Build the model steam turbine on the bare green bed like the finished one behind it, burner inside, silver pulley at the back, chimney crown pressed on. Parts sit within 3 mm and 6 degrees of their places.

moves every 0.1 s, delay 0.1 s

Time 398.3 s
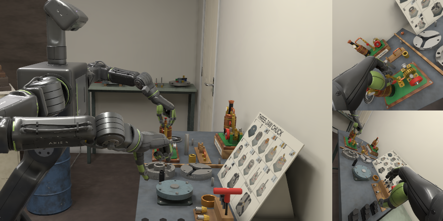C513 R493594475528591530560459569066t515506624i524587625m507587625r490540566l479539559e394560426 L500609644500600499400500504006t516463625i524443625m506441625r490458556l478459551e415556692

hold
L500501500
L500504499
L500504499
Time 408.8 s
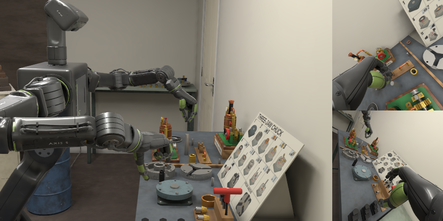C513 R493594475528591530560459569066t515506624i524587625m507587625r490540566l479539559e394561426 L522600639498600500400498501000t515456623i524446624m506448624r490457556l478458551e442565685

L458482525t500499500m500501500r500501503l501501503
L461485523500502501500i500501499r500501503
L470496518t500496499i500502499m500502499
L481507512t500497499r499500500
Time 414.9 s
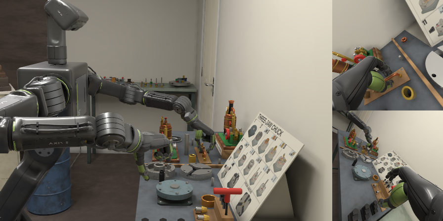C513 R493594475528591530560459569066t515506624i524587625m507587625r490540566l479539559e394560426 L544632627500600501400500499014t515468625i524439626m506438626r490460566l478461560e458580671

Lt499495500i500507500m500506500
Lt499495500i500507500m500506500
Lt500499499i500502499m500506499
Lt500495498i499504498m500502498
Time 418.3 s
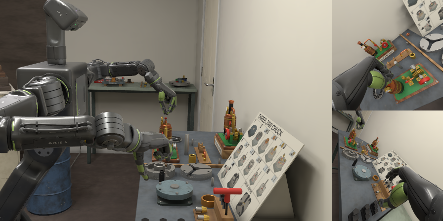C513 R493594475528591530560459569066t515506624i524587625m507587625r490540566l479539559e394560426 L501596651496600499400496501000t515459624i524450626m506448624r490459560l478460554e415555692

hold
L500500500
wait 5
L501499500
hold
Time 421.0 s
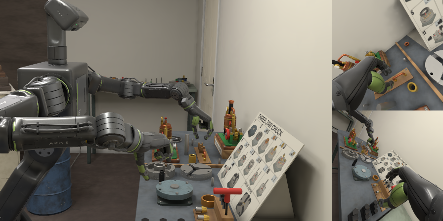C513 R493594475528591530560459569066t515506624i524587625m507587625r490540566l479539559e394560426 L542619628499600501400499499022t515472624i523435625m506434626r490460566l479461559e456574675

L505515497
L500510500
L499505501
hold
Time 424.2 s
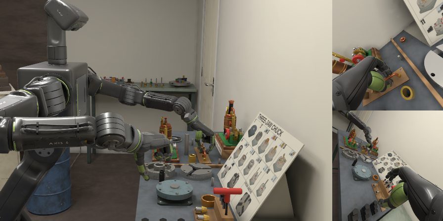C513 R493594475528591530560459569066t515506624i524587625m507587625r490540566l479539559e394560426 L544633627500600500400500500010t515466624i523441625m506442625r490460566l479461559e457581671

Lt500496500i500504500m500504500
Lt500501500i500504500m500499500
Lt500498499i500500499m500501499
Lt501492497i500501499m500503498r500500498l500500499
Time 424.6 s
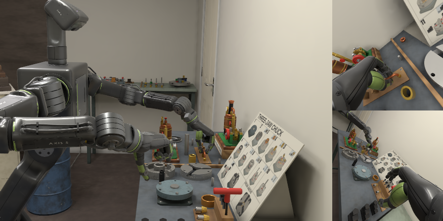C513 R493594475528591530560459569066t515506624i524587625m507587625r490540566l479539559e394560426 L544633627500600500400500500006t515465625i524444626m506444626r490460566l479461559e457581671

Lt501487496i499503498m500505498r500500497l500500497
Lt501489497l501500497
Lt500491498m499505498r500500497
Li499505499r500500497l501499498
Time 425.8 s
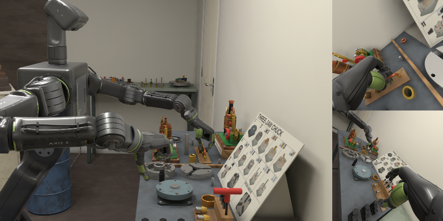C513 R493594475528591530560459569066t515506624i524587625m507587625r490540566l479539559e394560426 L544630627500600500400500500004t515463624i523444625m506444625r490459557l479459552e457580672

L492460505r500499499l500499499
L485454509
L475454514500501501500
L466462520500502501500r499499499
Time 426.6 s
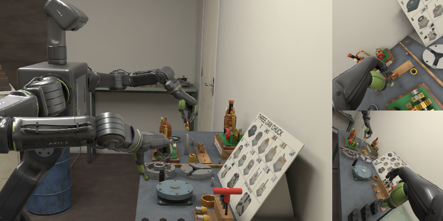C513 R493594475528591530560459569066t515506624i524587625m507587625r490540566l479539559e394560426 L522601639499600501400499502004t515463624i523444625m506444625r490458556l478458551e442566685

L457482525500502501500
L461485523
L471496518500501501500
L481506512
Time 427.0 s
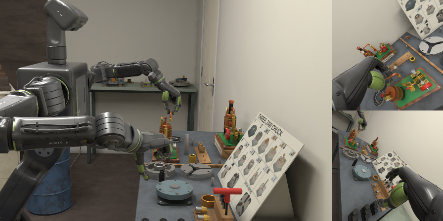C513 R493594475528591530560459569066t515506624i524587625m507587625r490540566l479539559e394560426 L505594649499600501400499505004t515463624i523444625m506444625r490458556l478458551e421558691

L491511506
L497510502500500501500
L500506500
hold
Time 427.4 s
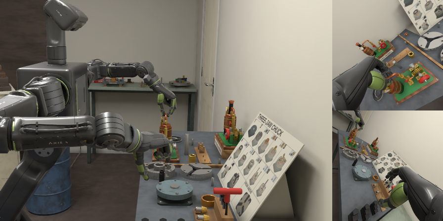C513 R493594475528591530560459569066t515506624i524587625m507587625r490540566l479539559e394560426 L501598651498600501400498505004t515463624i523444625m506444625r490458556l478458551e414555692

L500500500
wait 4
L501499500
hold
hold
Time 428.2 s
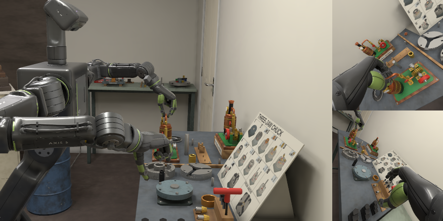C513 R493594475528591530560459569066t515506624i524587625m507587625r490540566l479539559e394560426 L501599651497600501400497505004t515463624i523444625m506444625r490458556l478458551e414555692

Lt500492497i499505498r500499500
hold
hold
L499501500499500500500
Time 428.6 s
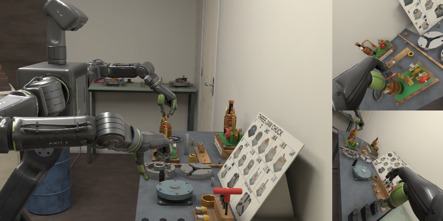C513 R493594475528591530560459569066t515506624i524587625m507587625r490540566l479539559e394560426 L502599651497600501400497505004t515463624i523444625m506445625r490457556l478458551e414555692

L499502500498501500500
hold
L500500500499500499500
L500500500
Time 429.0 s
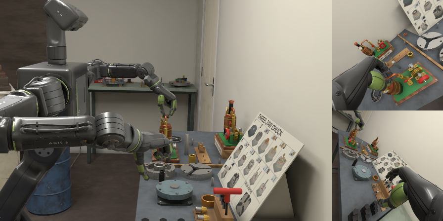C513 R493594475528591530560459569066t515506624i524587625m507587625r490540566l479539559e394560426 L502599651498600499400498506004t515463624i523444625m506445625r490457556l478458551e413555692

L499500500499500500500
hold
hold
L500499500
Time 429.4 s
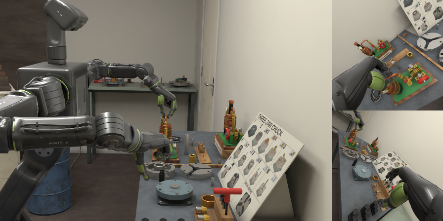C513 R493594475528591530560459569066t515506624i524587625m507587625r490540566l479539559e394560426 L501600650498600498400498506004t515463624i523444625m506445625r490457556l478458551e413554692

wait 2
L500501500
L501502499501499501500
L500504499
L500503500
hold
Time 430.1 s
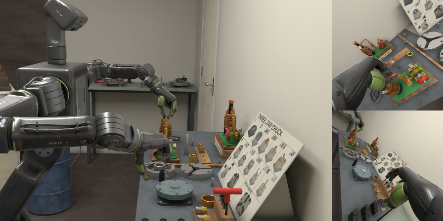C513 R493594475528591530560459569066t515506624i524587625m507587625r490540566l479539559e394560426 L502601650497600499400497505004t515463624i523444625m506445625r490457556l478458551e414555692

L500500500
hold
hold
hold
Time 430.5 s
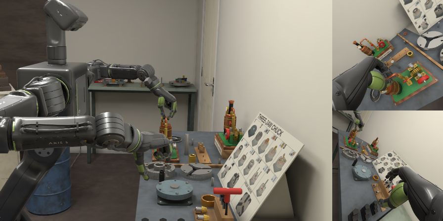C513 R493594475528591530560459569066t515506624i524587625m507587625r490540566l479539559e394560426 L502601650497600499400497505004t515463624i523444625m506445625r490457556l478458551e414555692

L499501500499498499500
L499503500499497499500
L498504500500497500500
L499503500500498500500
L499502500
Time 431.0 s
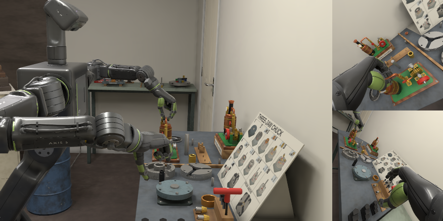C513 R493594475528591530560459569066t515506624i524587625m507587625r490540566l479539559e394560426 L501603650498600498400498501004t515463624i523445625m506445625r490457556l478458551e413555692

hold
hold
hold
hold
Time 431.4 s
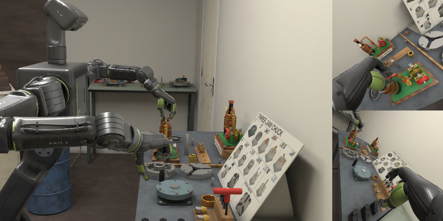C513 R493594475528591530560459569066t515506624i524587625m507587625r490540566l479539559e394560426 L501603650498600498400498501004t514463624i523445625m506445625r490457556l478458551e413555692

hold
hold
hold
hold
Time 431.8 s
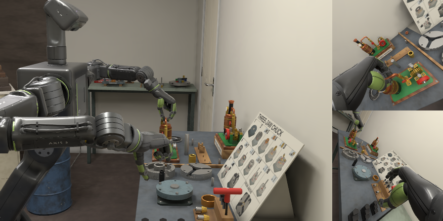C513 R493594475528591530560459569066t515506624i524587625m507587625r490540566l479539559e394560426 L501603650498600498400498501004t514463624i523445625m506445625r490457556l478458551e413555692

Lt501496499i500502499m500503499
Lt500499500i500501500m500501500
Lt500502500i500498500m500498500
Lt500504500i500496500m500496500
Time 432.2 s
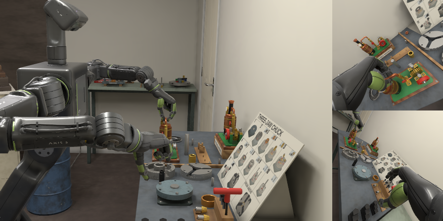C513 R493594475528591530560459569066t515506624i524587625m507587625r490540566l479539559e394560426 L501603650498600498400498501005t515464624i523444625m506445625r490457556l478458551e413555692

Lt500505500i500495500m500495500
L500498500t500503500m500496500
L500492500i500497500m500496500r500502502l500501501
L500486500i500498500r500501504l501502505
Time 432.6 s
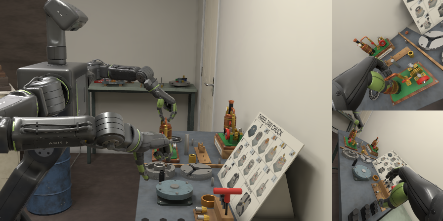C513 R493594475528591530560459569066t515506624i524587625m507587625r490540566l479539559e394560426 L501603650498600498400498501014t514468624i523440625m506440625r490457556l478458551e413555692

L500484500t501501500r500503505l500501504
L500486500r500501506l500501503
L500489500l500500502
L500493500r500500504
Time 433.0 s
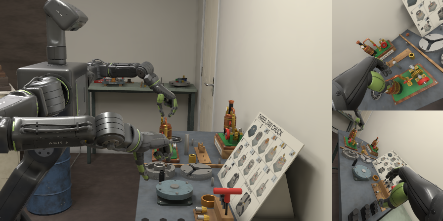C513 R493594475528591530560459569066t515506624i524587625m507587625r490540566l479539559e394560426 L501598650498600498400498501017t515469624i523438625m506437625r490460561l478460555e414555692

L500496500l501500502
Lr500500502
Ll500500502
Ll500500502
hold
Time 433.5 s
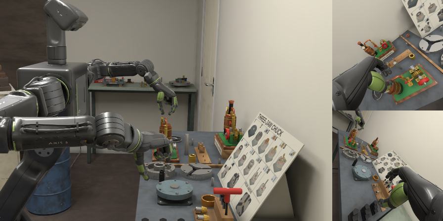C513 R493594475528591530560459569066t515506624i524587625m507587625r490540566l479539559e394560426 L501596650498600498400498501017t515469624i523438625m506437625r490460566l478460558e414555692

hold
L499488498t500507500i500492500m500493500l501501501
L499478492500499500500
L498486475500496500500m500494500
L497501458501493500500t500503500
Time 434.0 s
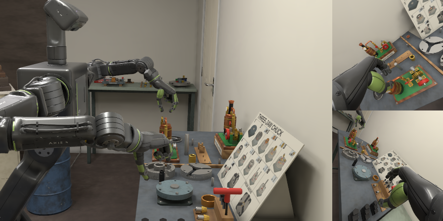C513 R493594475528591530560459569066t515506624i524587625m507587625r490540566l479539559e394560426 L501591649498600498400498500027t515474624i523432625m506432625r490460566l479461560e415555692

L497511448501492500500e546515491
L497515446500491500500e552516485
L496517446500491500500e558519477
L496518446500491500500e560522471
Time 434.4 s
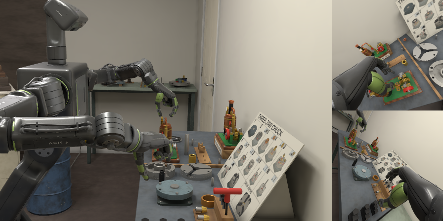C513 R493594475528591530560459569066t515506624i524587625m507587625r490540566l479539559e394560426 L501594629499600499401499489032t515476624i523430625m506430625r490460566l479461560e433561688

L496517446501491500500
L495516447501491500500
L495517446500491500500e555509449
L495517447500491500500e550494448
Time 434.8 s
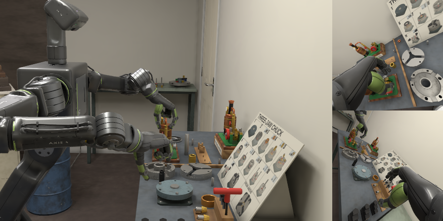C513 R493594475528591530560459569066t515506624i524587625m507587625r490540566l479539559e394560426 L500602606499600500403499475032t515477624i523430625m506430625r490460566l479461560e460571673

L495516447501492500500e546485444
L495516447500492500500e539484440
L495516447500491500500e533483436
L495516449500491500500e525482435
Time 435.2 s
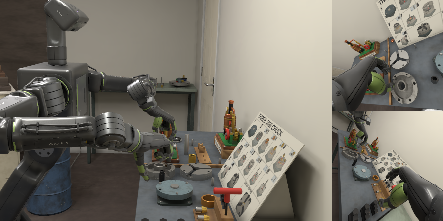C513 R493594475528591530560459569066t515506624i524587625m507587625r490540566l479539559e394560426 L499610582500600500407500463032t515477624i523430625m506430625r490460566l479461560e480566649

L494515451500492499500e519478437
Re500501500 L495514455500493499500e512478441
L496516465500494500500e506486452
L497514475499495500500e501492465
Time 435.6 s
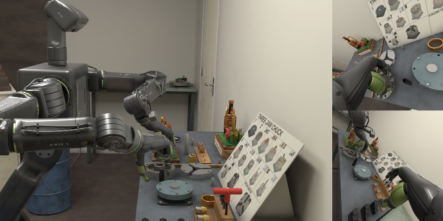C513 R493595475527591530560459569066t515506624i524587625m507587625r490540566l479539559e394561426 L498617561500600501412501452032t515477624i523430625m506430625r490460566l479461560e489558622

L498515488e500501481
L499510498
L499506502
hold
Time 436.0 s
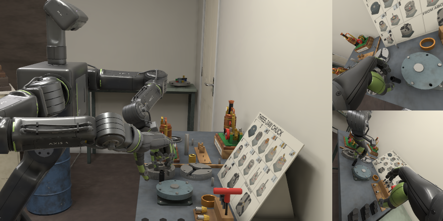C513 R493594475528591530560459569066t515506624i524587625m507587625r490540566l479539559e394560426 L497623554500600501414501448032t515477624i523430625m506430625r490460566l479461560e490557613

hold
hold
hold
hold
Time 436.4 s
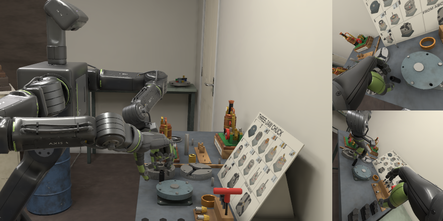C513 R493594475528591530560459569066t515506624i524587625m507587625r490540566l479539559e394560426 L497624554500600501414501449032t515477624i523430625m506430625r490460566l479461560e490557613

hold
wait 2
L499499502
hold
hold
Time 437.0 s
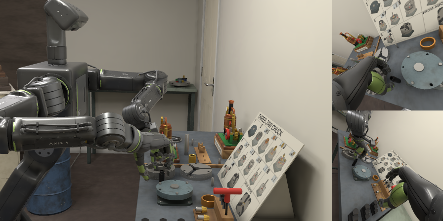C513 R493594475528591530560459569066t515506624i524587625m507587625r490540566l479539559e394560426 L497624554500600501414501449032t515477624i523430625m506430625r490460566l479461560e490557613

hold
L499506501
L499513502
L499516502
L499514502
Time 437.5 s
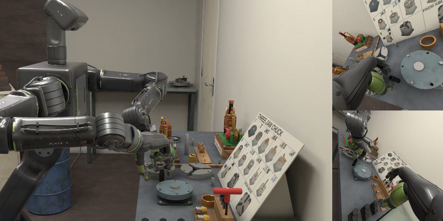C513 R493594475528591530560459569066t515506624i524587625m507587625r490540566l479539559e394560426 L497626555500600501414501449032t515477624i523430625m506430625r490460566l479461560e489559613

L499510501
L499506501500500499500
L499503501
hold
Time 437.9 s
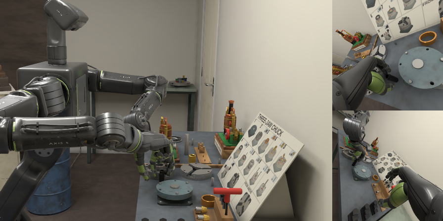C513 R493594475528591530560459569066t515506624i524587625m507587625r490540566l479539559e394560426 L497631555501600501414501449032t515477624i523430625m506430625r490460566l479461560e489562613

L499499501
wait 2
Lt500495500i500504500m500505500
hold
Lt500495500i500504500m500505500
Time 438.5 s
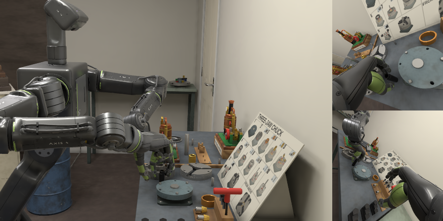C513 R493594475528591530560459569066t515506624i524587625m507587625r490540566l479539559e394560426 L497632555501600501414501449028t515475624i523431625m506432625r490460566l479461560e489562613

Lt500496500i500504500m500505500
Lt500496500i500504500m500505500
Li500504500m500505500
Lt500496500i500504500m500505500
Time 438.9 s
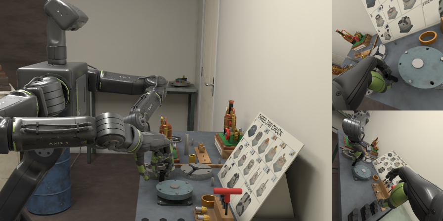C513 R493594475528591530560459569066t515506624i524587625m507587625r490540566l479539559e394560426 L497632555501600501414501449017t515469624i523436625m506439625r490460566l479461560e489562613

Lt500496500i500504500m500505500
Lt500501500i500505500m500500499
Lt500498499i500501500m500502499
Lt500493498i500502499m500503498r500500498l500499498
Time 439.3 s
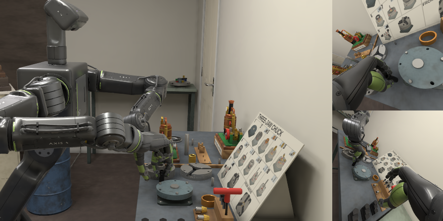C513 R493594475528591530560459569066t515506624i524587625m507587625r490540566l479539559e394560426 L497632555501600501414501449014t515469625i524440626m506441625r490460566l479461560e489562613

Lt501489497m500504499r500500497l500500497
Lt501492498m500503499l501500497
Lt500493498i499503499m500504499r500500497l501500497
Lt500494499r500500497
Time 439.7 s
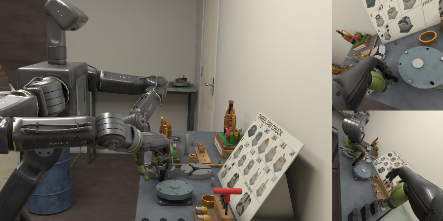C513 R493594475528591530560459569066t515506624i524587625m507587625r490540566l479539559e394560426 L497632555501600501414501449012t516467624i524439625m506441625r490460563l479461557e489562613

Ll500500498
Lr500500497l500500498
L499493502
L499482503
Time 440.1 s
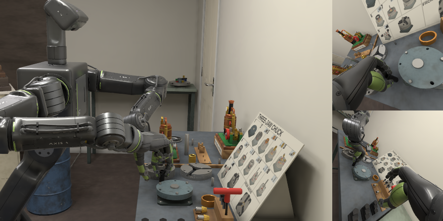C513 R493594475528591530560459569066t515506624i524587625m507587625r490540566l479539559e394560426 L497632555501600501414501449012t516467625i524439625m506441626r490460560l479461554e489562613

L500474512t500493498r500499499l500499499e501482511
L500471527e500478526
L501471540t500492498m500504498r500499499l500499499e497475540
L502473547i499504499m500505498r500499498l500499499e493467545
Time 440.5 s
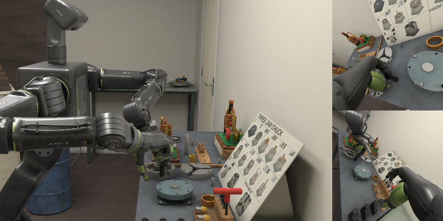C513 R493594475528591531560459569066t515506624i524587625m507587625r490540566l479539559e394560426 L497621562501600501414501449012t516467624i524439625m506441626r490460559l479460553e489556619

L502476548t500490497l500499498e488467545
L502475548
L502477549r499499499l500499499
L502476549t500491497
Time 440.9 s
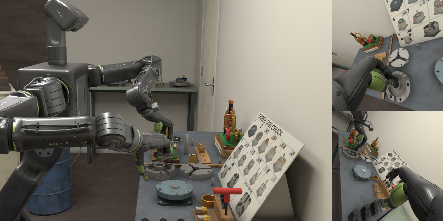C513 R493594475528591530560459569066t515506624i524587625m507587625r490540566l479539559e394561426 L498611583501600500414501449011t516467624i523439625m507441626r490459557l478459551e484544640

L502476549e469486551
L502476549r500499499e464487549
L502476548
L502476549501500499500
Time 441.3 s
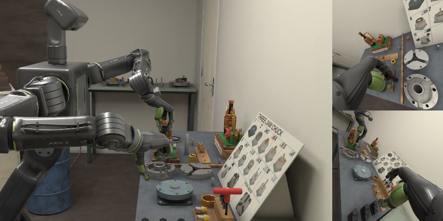C513 R493594475528591530560459569066t515506624i524587625m507587625r490540566l479539559e394560426 L499601604501600500414501448011t516467624i523439625m507441626r490458556l478458551e470538662

L502476548
L502476549
L502476549
L502476548
